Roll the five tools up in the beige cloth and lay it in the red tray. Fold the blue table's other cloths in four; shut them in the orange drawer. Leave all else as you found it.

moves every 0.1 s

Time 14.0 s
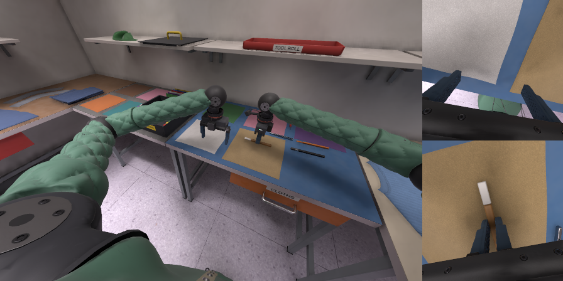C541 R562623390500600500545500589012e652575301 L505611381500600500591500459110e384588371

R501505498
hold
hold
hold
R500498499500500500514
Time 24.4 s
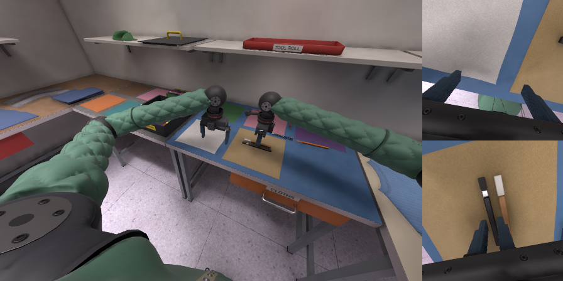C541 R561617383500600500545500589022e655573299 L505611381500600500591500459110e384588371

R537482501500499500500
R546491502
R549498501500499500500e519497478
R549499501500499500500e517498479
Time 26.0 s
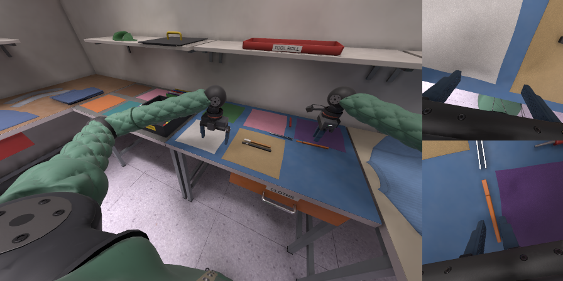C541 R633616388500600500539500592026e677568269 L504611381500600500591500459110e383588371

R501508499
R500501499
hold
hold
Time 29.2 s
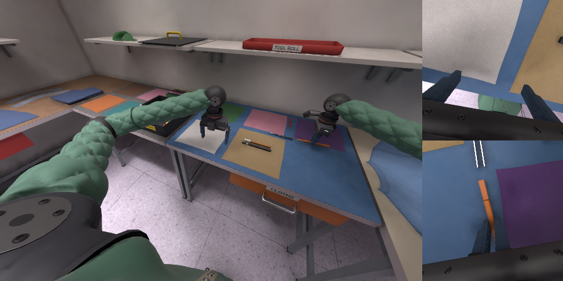C541 R632621388500600500539500592009e676571269 L504611381500600500591500459110e383588371

R484476498e496491510
R474483499
R465491499500501500500
R460497499
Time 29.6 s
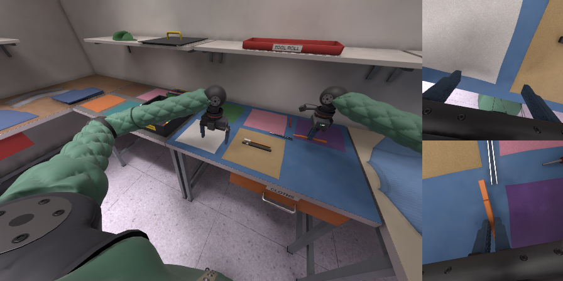C541 R622614387500600500540500592009e675568273 L504611381500600500591500459110e383588371

R461498498500501501500
R459498498500501501500
R459497498e487503520
R460497499500501500500e486501521
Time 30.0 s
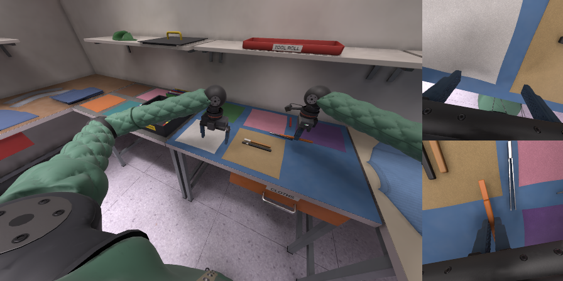C541 R605614387500600500541500591009e671569279 L504611381500600500591500459110e383588371

R460497499
R460498498500501500500
R460498498
R461498498500501501500
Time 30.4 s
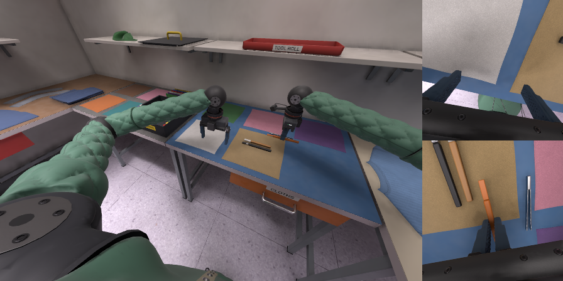C541 R588614387500600500542500591009e665570288 L505611381500600500591500459110e384588371

R461498498500502501500
R460498498e481501523
R460497499e480502523
R462499499501501500500e480503522
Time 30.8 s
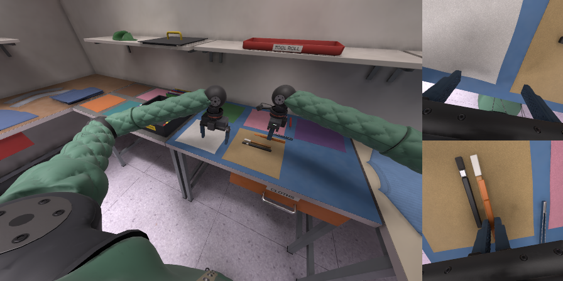C541 R571613387500600500544500590009e658570296 L505611381500600500591500459110e384588371

R466503498e481507519
R477511498500501500500
R487519498
R496520499
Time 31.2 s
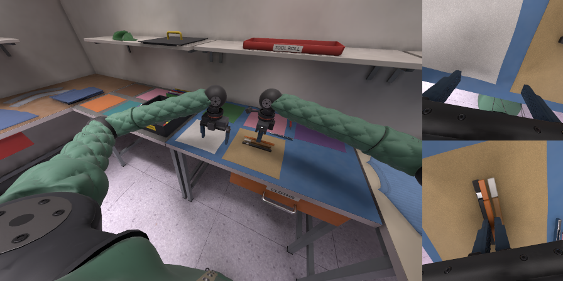C541 R561618386500600500545500589009e653573301 L505611381500600500591500459110e384588371

R499515499
R500506499
hold
hold
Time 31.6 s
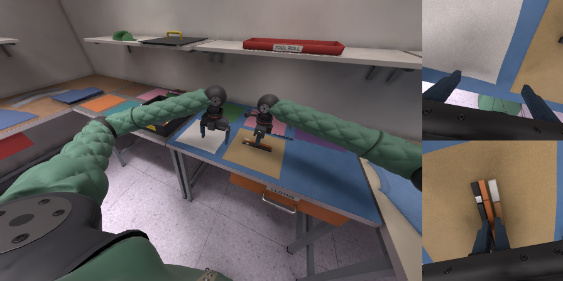C541 R560622386500600500545500589009e653576301 L505611381500600500591500459110e384588371

hold
hold
hold
R501499499
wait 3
R500498499500500500510
R500498499500500500509
hold
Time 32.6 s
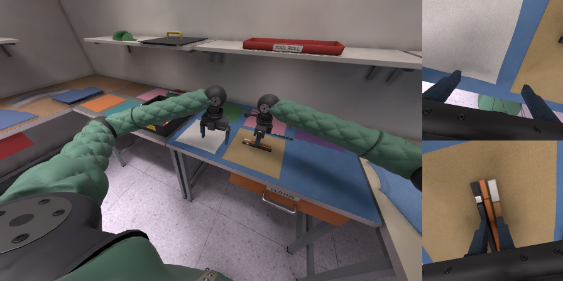C541 R560622386500600500545500589018e653576301 L505611381500600500591500459110e384588371

hold
hold
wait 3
R502488499500500500503
R504479500500500500505
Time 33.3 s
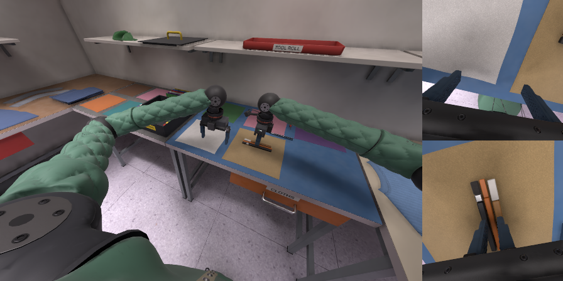C541 R561619386500600500545500589018e653575301 L505611381500600500591500459110e384588371

R513476505
R523483510
R534489515501501500500
R539495518501502500500e507497493
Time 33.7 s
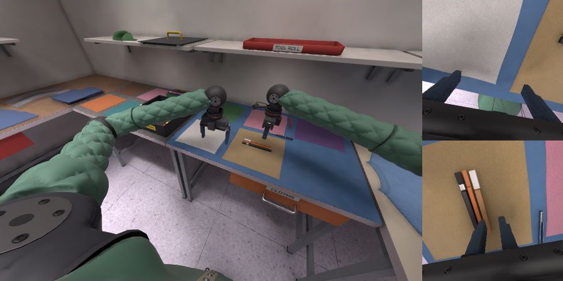C541 R572614392500600500546500589023e655571299 L505611381500600500591500459110e384588371

R542498519500502500500e506497494
R541498519e504498496
R541499519500501500500e503499497
R541499519e502499498
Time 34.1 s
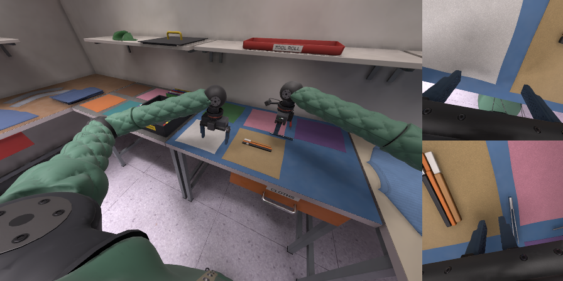C541 R589614400500600499548501588023e658569296 L505611381500600500591500459110e384588371

R536501516501501500500e501500499
R528504512501501500500
R516508506
R507510502
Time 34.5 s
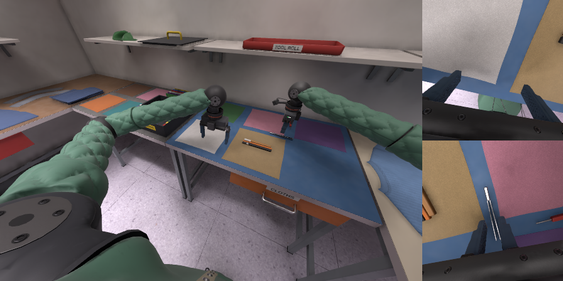C541 R599617405499600500548500588023e660569294 L505611381500600500591500459110e384588371

R502507499
hold
hold
R500498499
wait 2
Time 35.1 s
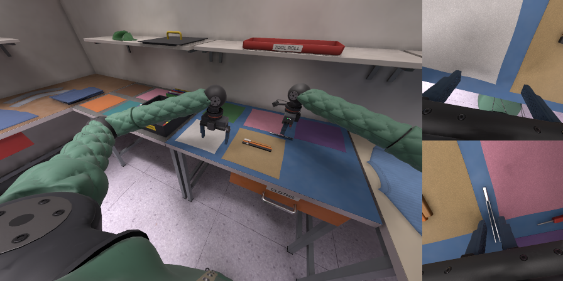C541 R599618405500600500548500588023e660570294 L505611381500600500591500459110e384588371

R500503499
R500507499
R499511499
R499511499
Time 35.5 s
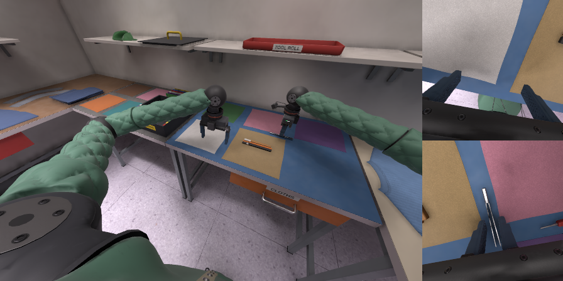C541 R599622405500600500548500588023e660572294 L505611381500600500591500459110e384588371

R499510498
R499506498
R500502498
R500500499
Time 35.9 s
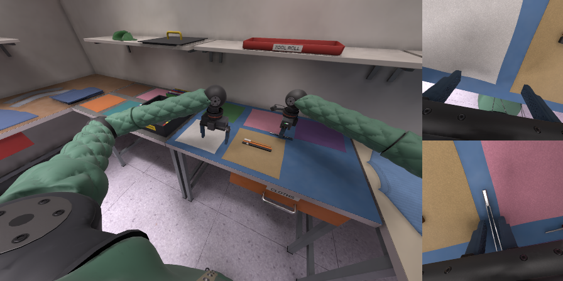C541 R598625405500600500548500588023e659574294 L505611381500600500591500459110e384588371

hold
hold
R501498499500500500477
hold
hold
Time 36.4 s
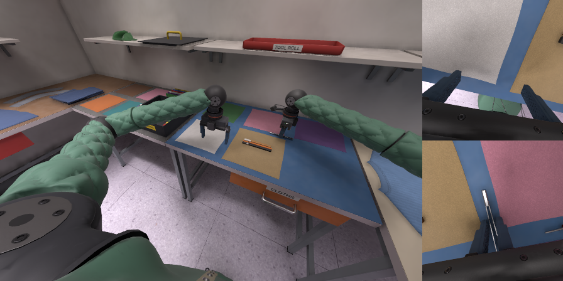C541 R598625405500600500548500588009e659574294 L505611381500600500591500459110e384588371

hold
hold
hold
R500491498
R499482498
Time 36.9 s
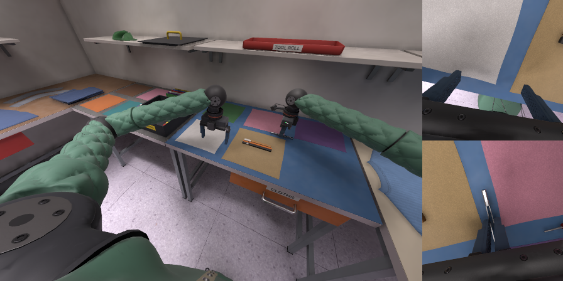C541 R598623405500600500548500588008e659573294 L505611381500600500591500459110e384588371

R496474497
R492472495e496489507
R483479491500499500500e495493507
R474489488e493499508
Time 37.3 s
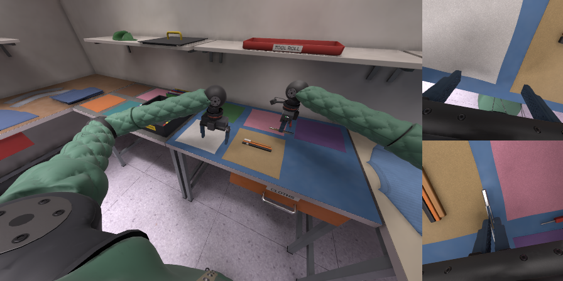C541 R593614403500600500548500588008e660569295 L505611381500600500591500459110e384588371

R469496486500499500500e491503510
R468497485
R467497484500499500500
R468497485
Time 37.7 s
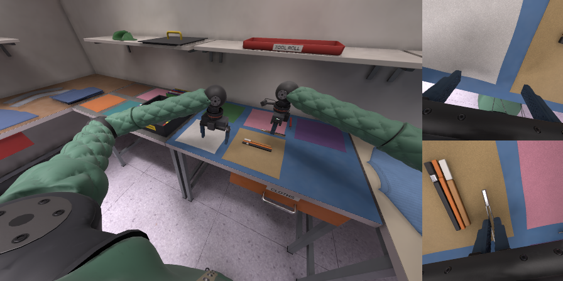C541 R579613397500600500547499588008e657569297 L505611381500600500591500459110e384588371

R467498485500499501500
R466498484
R469500485499499500500
R474505487
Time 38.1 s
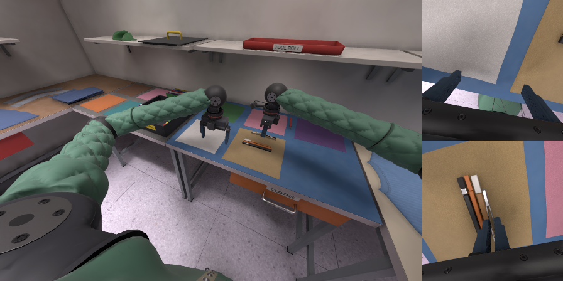C541 R566613391500600500546500589008e654571301 L505611381500600500591500459110e384588371

R482513491500499500500e491509507
R491518496e495510503
R497517498
R499513498
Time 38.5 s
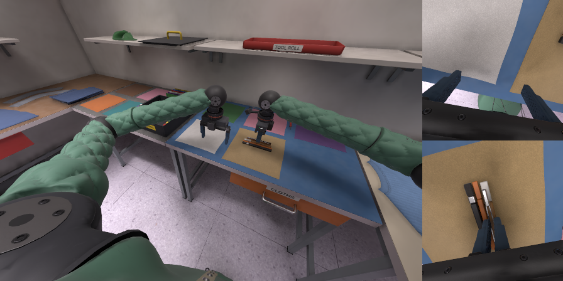C541 R562620389500600500545500589008e652574302 L505611381500600500591500459110e384588371

R500506499
hold
hold
hold
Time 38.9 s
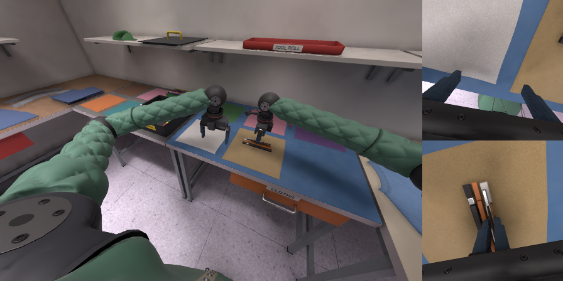C541 R562622389500600500545500589008e652575302 L505611381500600500591500459110e384588371

hold
R501499499500500500512
hold
hold
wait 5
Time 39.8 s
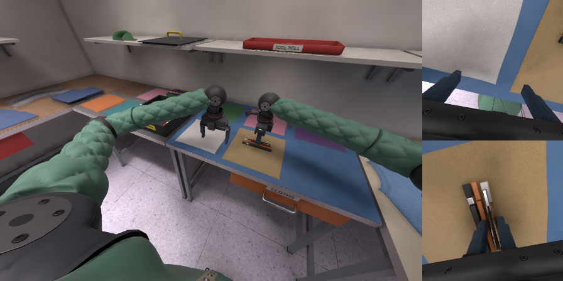C541 R562622389500600500545500589020e652575302 L505611381500600500591500459110e384588371

R500488499
R502478500500500500503
R508476504500504500500
R515482509500509500500
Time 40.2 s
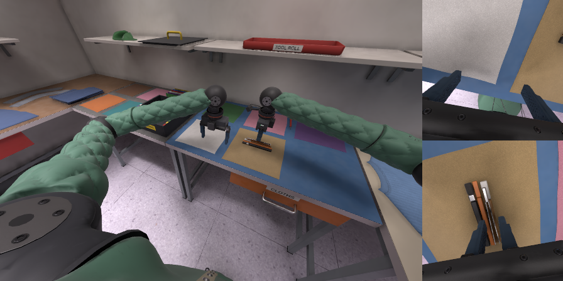C541 R563615390500600500547500588023e652572302 L505611381500600500591500459110e384588371

R520490513500514500500
R523495516500516500500
R525498518500517500500
R525499518501517500500e499499501
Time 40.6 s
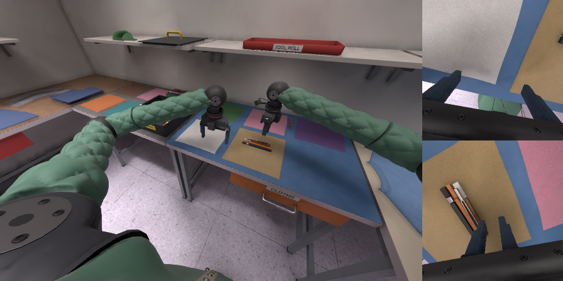C541 R573613397500600499565500576023e653571301 L505611381500600500591500459110e384588371

R524499517501516500500
R524498517501516500500
R525499517500517500500
R525499517500517500500
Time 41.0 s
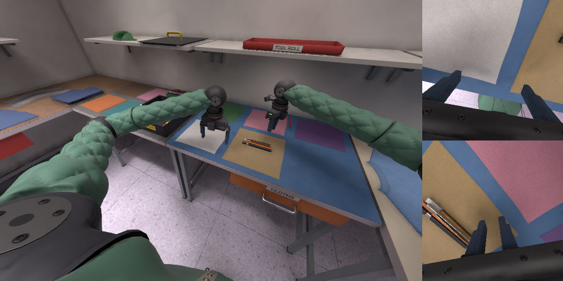C541 R583613405500600500582500558023e654570301 L505611381500600500591500459110e384588371

R525498518500517500500
R525498518501516500500
R525498518501517500500
R524498517500517500500e493497507
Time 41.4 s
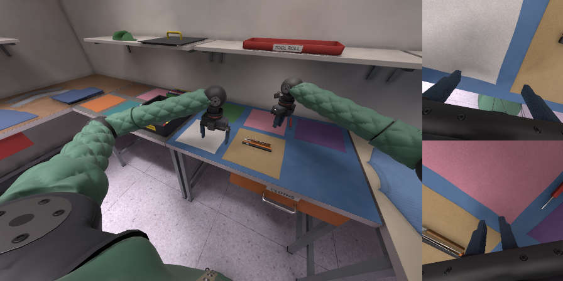C541 R593613413499600500593500536023e653570302 L505611381500600500591500459110e384588371

R525498517500517499500e492497508
R526498518500517499503e491499508
R525499518501516500500
R525498518501516500500
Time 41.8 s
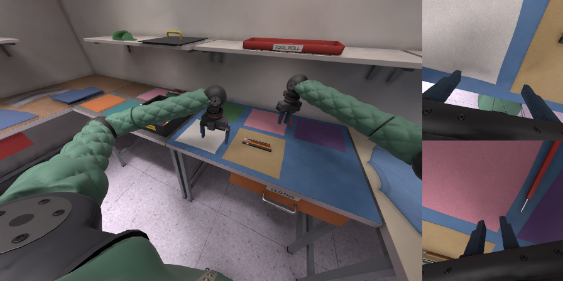C541 R604613421500600500599500512026e651568304 L505611381500600500591500459110e384588371

R525498517501517500500
R525498517500517500500
R525498517500517499500
R524498518501517499500
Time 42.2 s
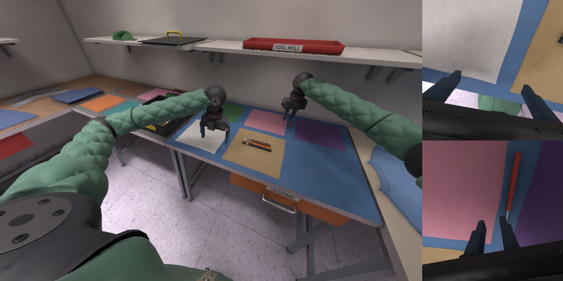C541 R614613429500600499599500487026e647568307 L505611381500600500591500459110e384588371

R525498518501517500500
R525499517500516500500e481496515
R522502514500514500500
R516505511501512499500
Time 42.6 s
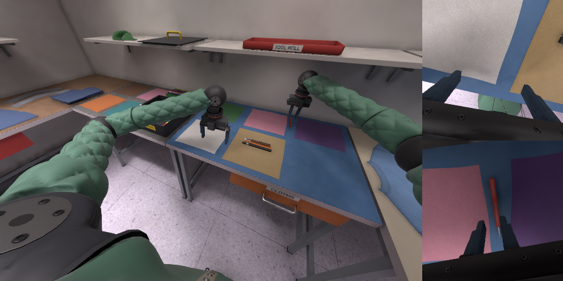C541 R624614437500600499594500465026e643566311 L505611381500600500591500459110e384588370

R509510506501507499500
R504511501
R501508499
hold
